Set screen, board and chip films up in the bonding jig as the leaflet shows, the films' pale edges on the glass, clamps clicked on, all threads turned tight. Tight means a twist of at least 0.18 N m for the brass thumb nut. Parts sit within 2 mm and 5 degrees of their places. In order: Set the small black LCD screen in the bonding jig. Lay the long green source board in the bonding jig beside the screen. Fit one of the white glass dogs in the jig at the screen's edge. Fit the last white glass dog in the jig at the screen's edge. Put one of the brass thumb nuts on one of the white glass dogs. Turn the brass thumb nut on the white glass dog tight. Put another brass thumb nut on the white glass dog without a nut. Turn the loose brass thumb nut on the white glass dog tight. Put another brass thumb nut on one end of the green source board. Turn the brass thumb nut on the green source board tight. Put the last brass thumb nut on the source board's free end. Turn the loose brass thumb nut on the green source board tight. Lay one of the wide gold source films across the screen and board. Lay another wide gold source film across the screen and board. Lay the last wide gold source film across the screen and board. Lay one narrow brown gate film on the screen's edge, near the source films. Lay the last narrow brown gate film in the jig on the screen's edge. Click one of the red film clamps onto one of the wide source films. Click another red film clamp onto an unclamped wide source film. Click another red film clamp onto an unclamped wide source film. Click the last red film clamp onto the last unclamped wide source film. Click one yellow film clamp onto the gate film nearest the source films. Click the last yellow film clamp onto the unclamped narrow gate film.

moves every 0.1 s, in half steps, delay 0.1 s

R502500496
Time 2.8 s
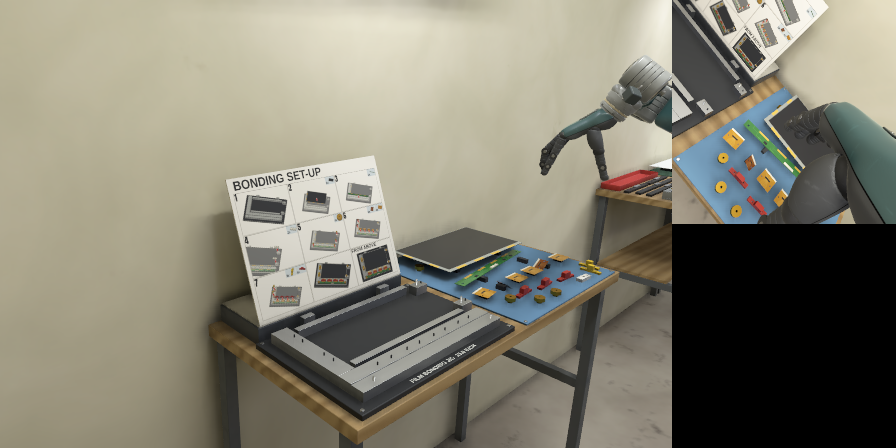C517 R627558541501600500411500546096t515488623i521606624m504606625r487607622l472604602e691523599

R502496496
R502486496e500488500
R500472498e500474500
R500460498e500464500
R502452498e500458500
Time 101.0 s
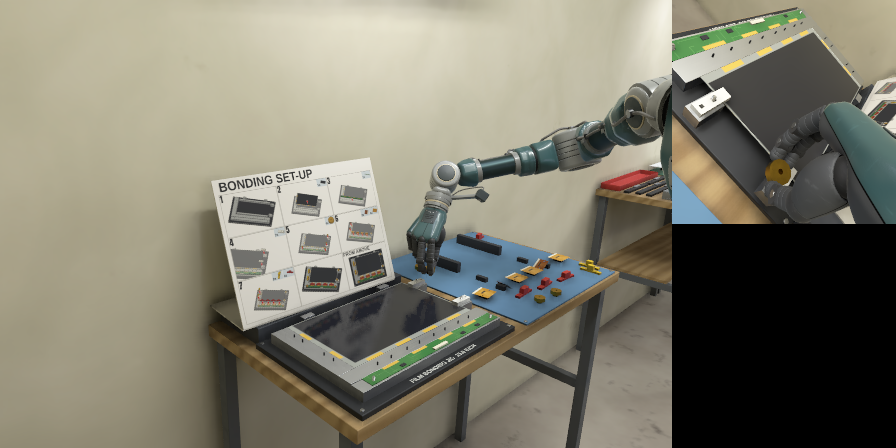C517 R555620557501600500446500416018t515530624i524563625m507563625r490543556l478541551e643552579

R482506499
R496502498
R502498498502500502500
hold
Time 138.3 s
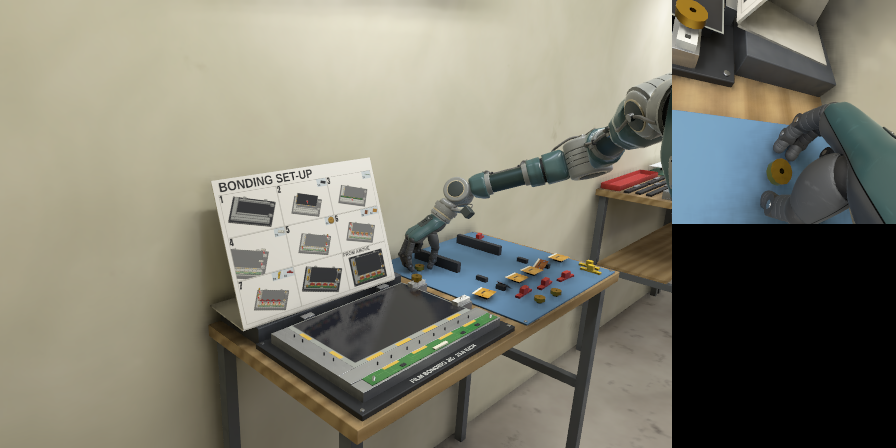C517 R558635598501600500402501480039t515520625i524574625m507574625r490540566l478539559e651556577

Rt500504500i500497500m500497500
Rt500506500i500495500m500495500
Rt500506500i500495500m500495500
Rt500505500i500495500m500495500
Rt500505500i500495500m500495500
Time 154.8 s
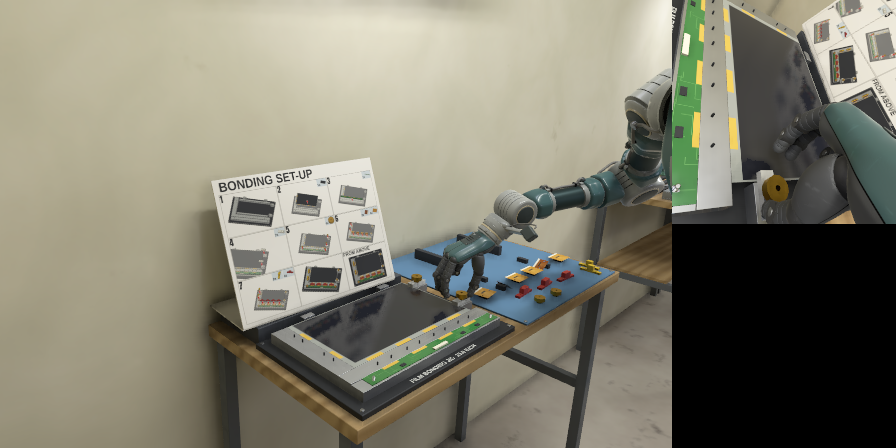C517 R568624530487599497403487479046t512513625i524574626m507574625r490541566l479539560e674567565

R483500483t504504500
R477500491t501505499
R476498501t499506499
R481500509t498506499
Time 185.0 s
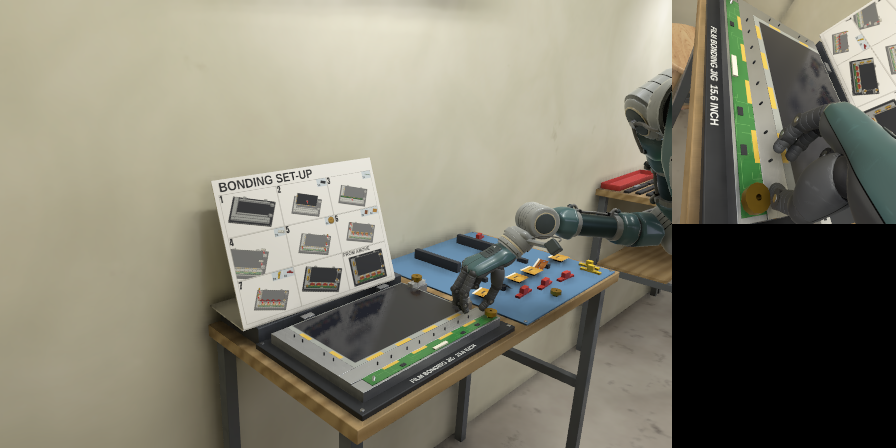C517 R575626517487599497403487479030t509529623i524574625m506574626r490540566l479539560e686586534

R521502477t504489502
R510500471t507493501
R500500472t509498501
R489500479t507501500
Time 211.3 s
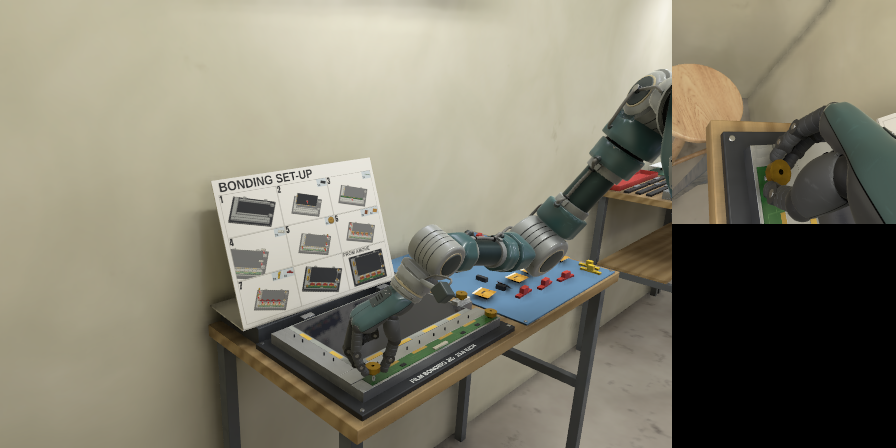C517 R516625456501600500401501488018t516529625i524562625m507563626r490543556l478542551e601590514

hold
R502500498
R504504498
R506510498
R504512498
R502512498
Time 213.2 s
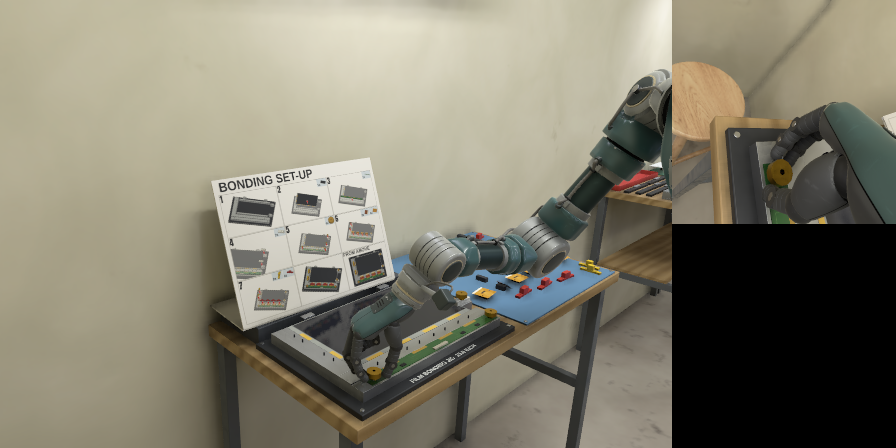C517 R517628456501600500401501487026t515525625i524566625m506567626r490542556l478542551e602591514

Rt500497500m500503500l501497504
Rr500500503l501498505
R500496498500502508500r500500502
R500494496499502516500r500500502
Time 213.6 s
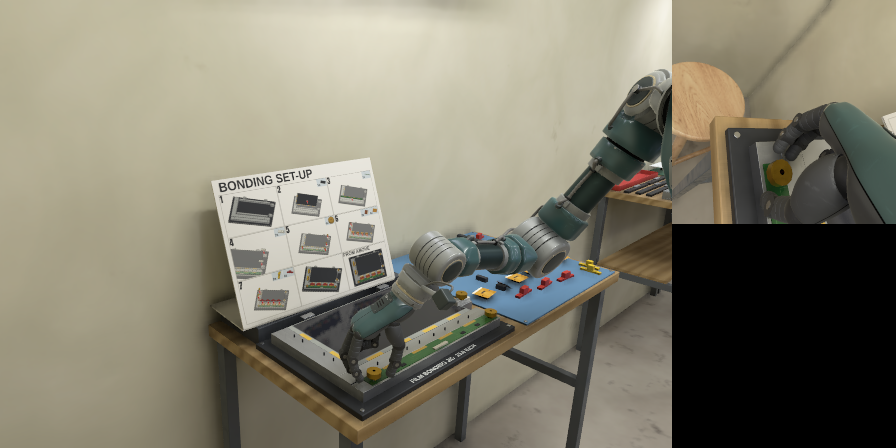C517 R517627456501600500401501487039t515519624i524573625m506574625r490540562l479539556e602591514

R500494496499500518500r500500502l500500502
R500494496499500518500r500500502
R500496496499500512500r500500502
hold
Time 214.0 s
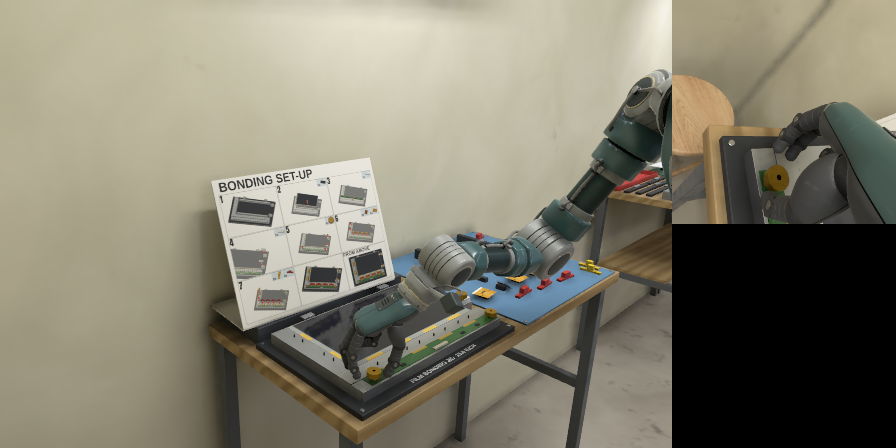C517 R516626456489599499401489488039t515519624i524573625m506574625r490540565l478539559e606593515

hold
hold
R491498489
R481498479
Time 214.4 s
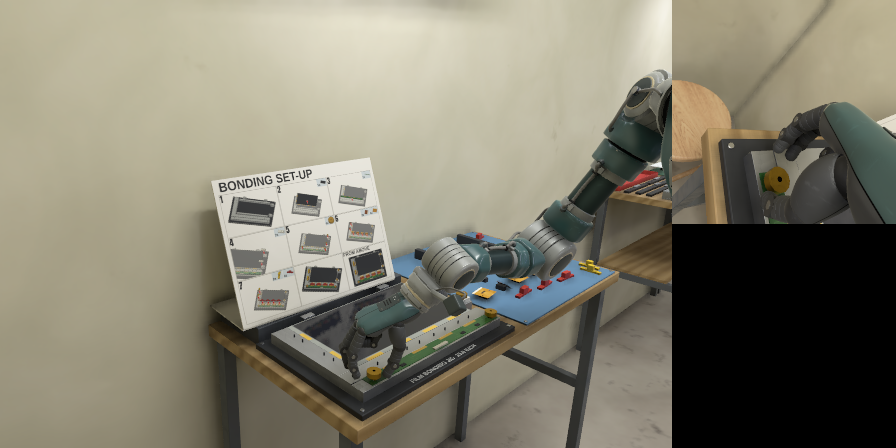C517 R515626455487599499402487488039t515519624i524573625m506574625r490540566l478539560e606593515

R476500475
R479500481t500504500
R478498493t500506500
R476498503t499507500
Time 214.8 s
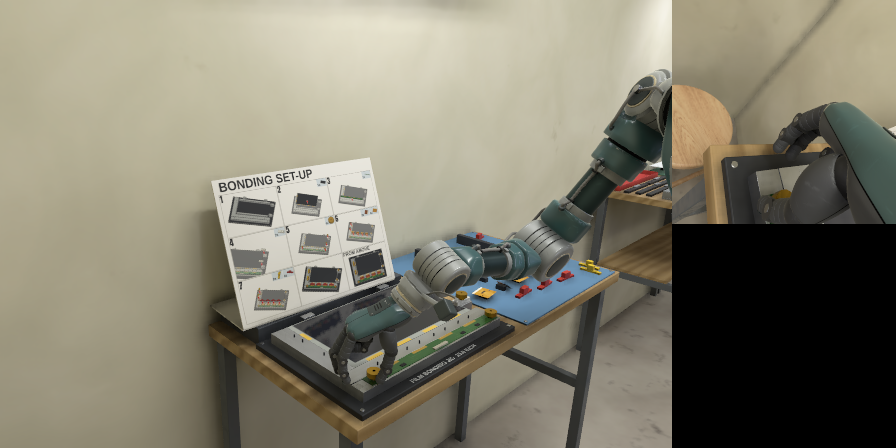C517 R511626451488599499401487488043t516516625i524573625m506574625r490540566l478539560e603592511

R481498515t498505499
R487500521
R498500526t495502499
R506500528t493499500
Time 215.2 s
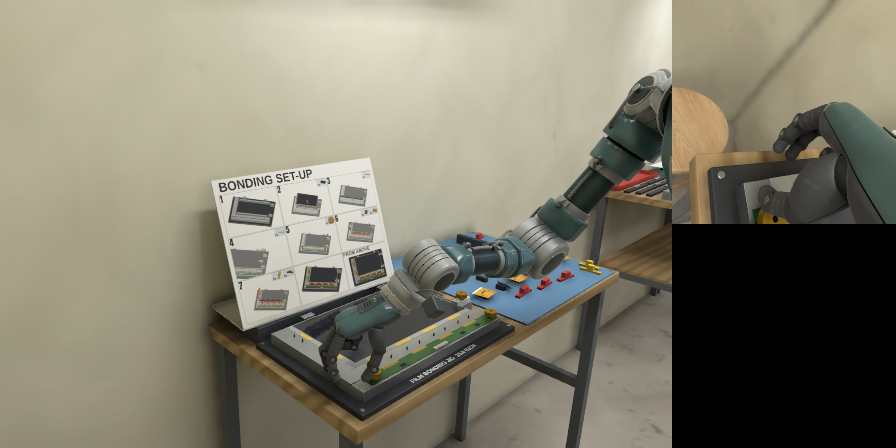C517 R507626453487599499402487488034t520524624i524573625m506574625r490540566l478539560e601590511

R516502525t492496500
R523504519t492492501
R531504508t494489502
R532504496t497486502
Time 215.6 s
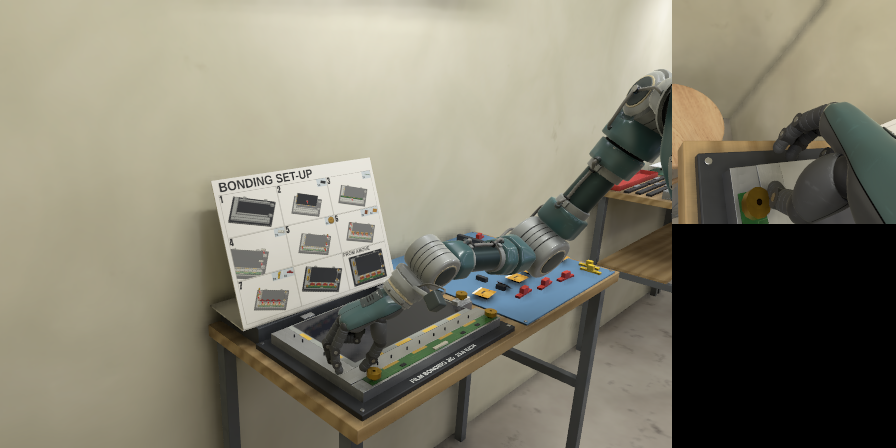C517 R509626458487599499402487489028t512530622i524573625m506574625r490540566l478539560e602591515

R527504484t501485502e508504503
R521504477t505487501
R508500471t508493501
R500500470t508498501
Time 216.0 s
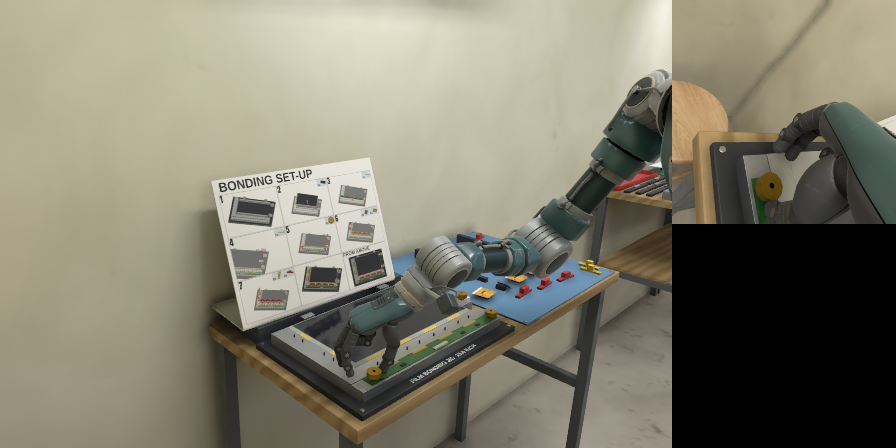C517 R513626456487599499402487488045t510513624i524573625m506574625r490540566l478539560e605592516

R489500479t505502500
R483500487t502506500
R480500495t500507500
R480500503t498507500
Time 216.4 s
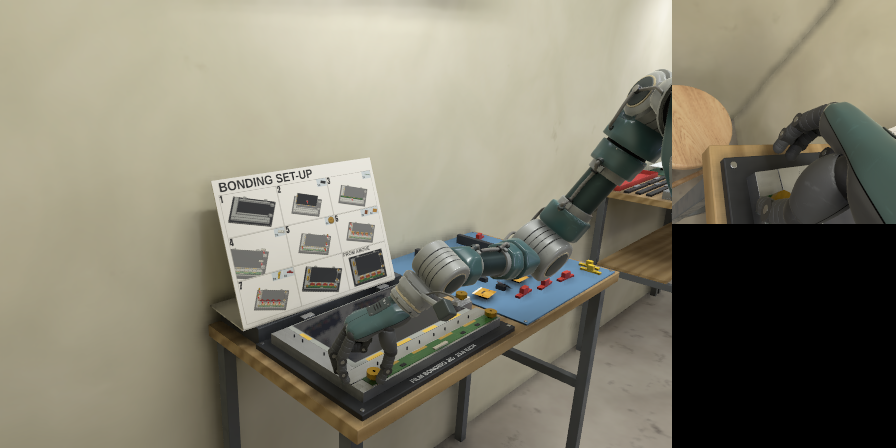C517 R511626451487599499402487488044t517515625i524573625m506574625r490540566l478539560e602591511

R483498511t497506499
R487498521t496506499
R494500526t494505499
R504500530
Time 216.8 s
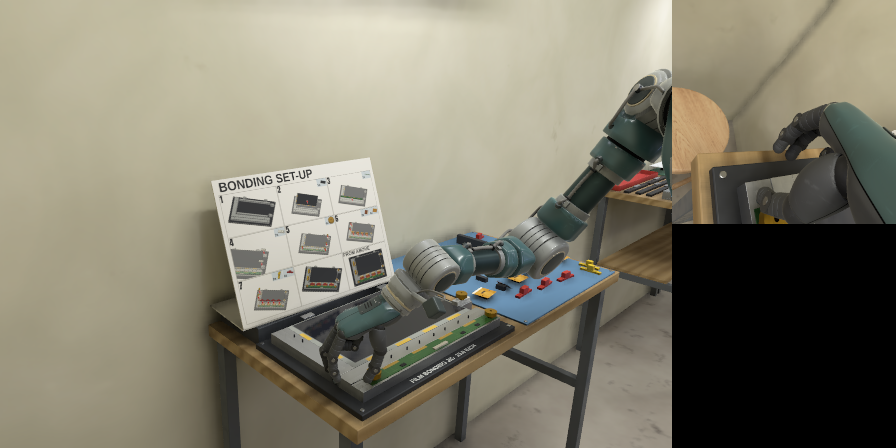C517 R507626453487599498402487488035t520523624i524573625m506574625r490540566l478539560e600590511

R516502527t492498500
R525504518t492494500
R530504506t494490501
R532504496t497487502
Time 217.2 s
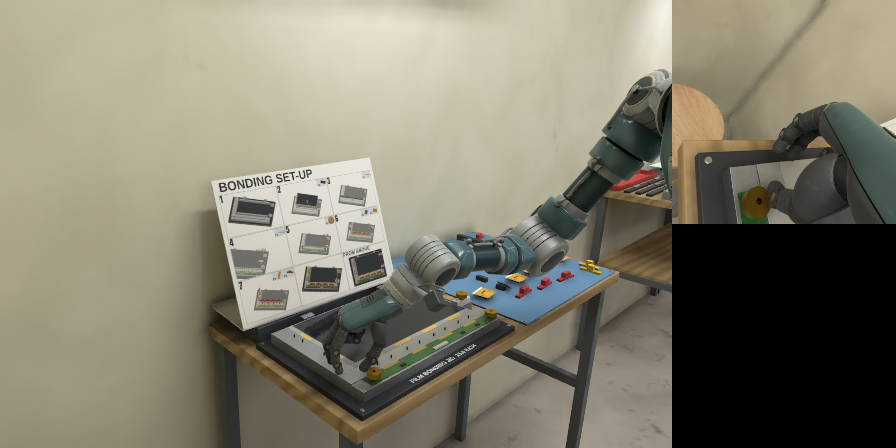C517 R509626458487599499402487489028t512530622i524573625m506574625r490540566l478539560e602591515

R527504484t501486502
R521504477t504487502
R510500469t507492501
R502500470t509497501
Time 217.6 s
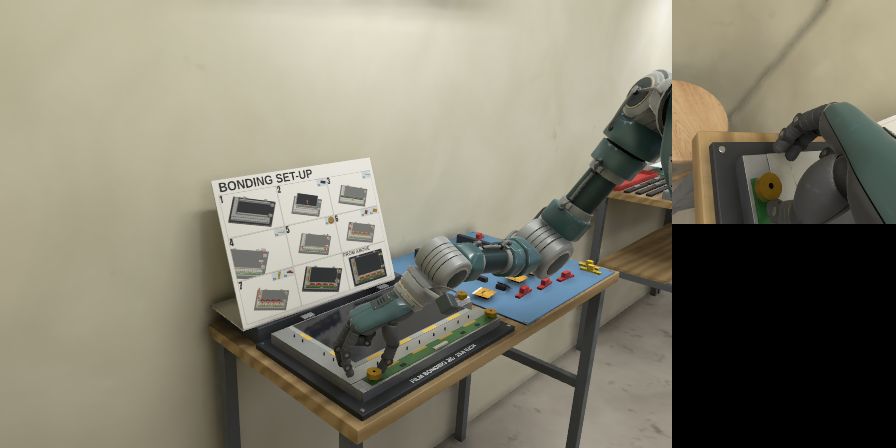C517 R513626456487599499402487488044t508514624i524573625m506574625r490540566l478539560e605592515

R491500477t507501500
R483500485t505504500
R480500495t501506500
R480500503t498507500
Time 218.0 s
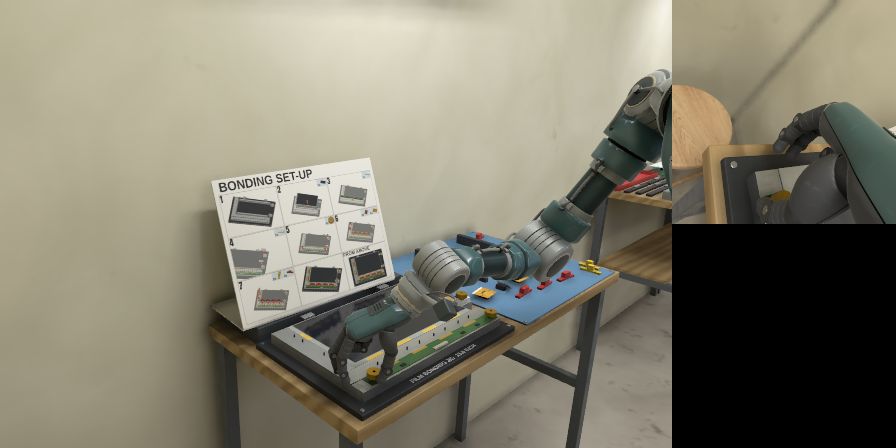C517 R511626451487599499402487488045t518514625i524573625m506574625r490540566l478539560e603592511

R483498511t497506500
R487498519t496505499
R496500526t494505499
R504502530t492502499
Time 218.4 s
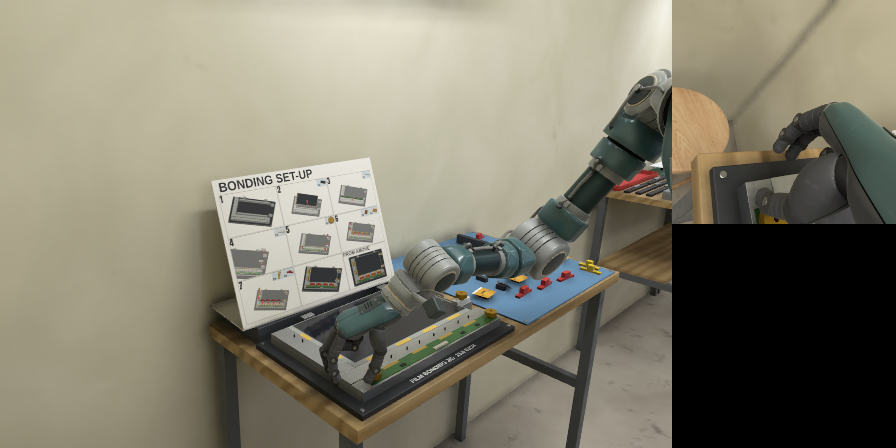C517 R507626453487599498402487488036t521522624i524573625m506574625r490540566l478539560e601590511

R516502527t491498500
R523504521t491493501
R531504508t493489501e513504519
R534504496t496487502
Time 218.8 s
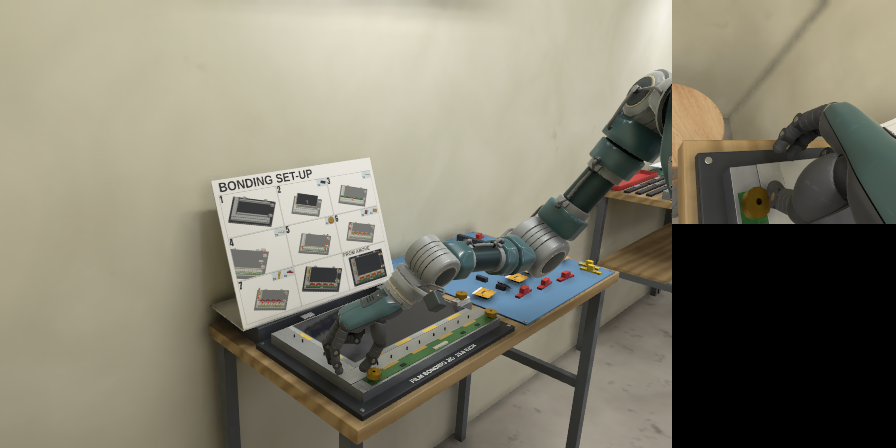C517 R509626458487599499402487489028t512530622i524573625m506574625r490540566l478539560e603591515

R535504486t500486502
R535504478t503487502
R525500480t506493501
Rt505501500
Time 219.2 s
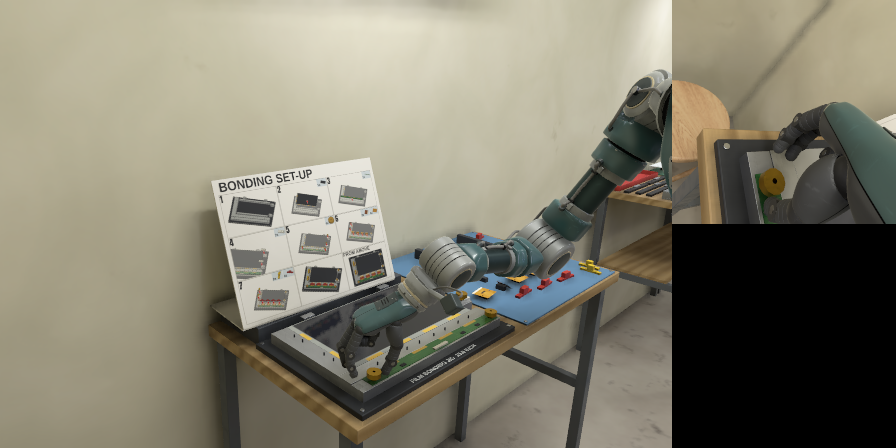C517 R515626456487599499402487488043t511515625i524573625m506574625r490540566l478539560e606592516

Rt504505500
Rt502505500
hold
Rt500502500
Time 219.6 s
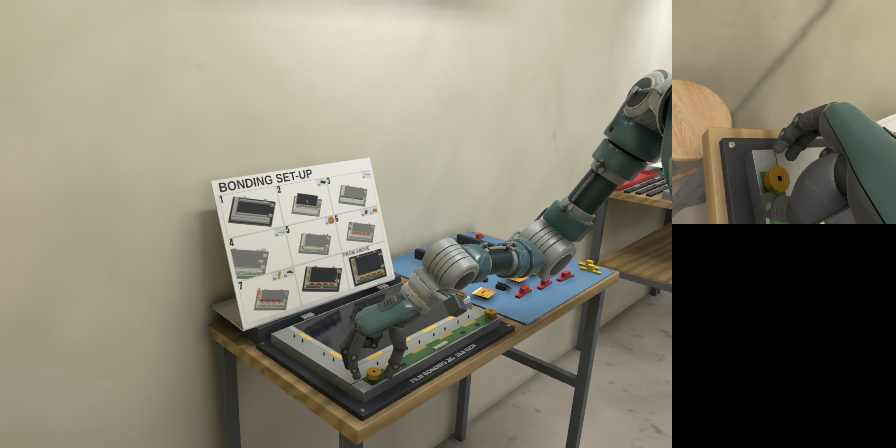C517 R516626455487599499402487488039t515519625i524573625m506574625r490540566l478539560e606593516

hold
R502498500
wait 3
R491498487
R481498477
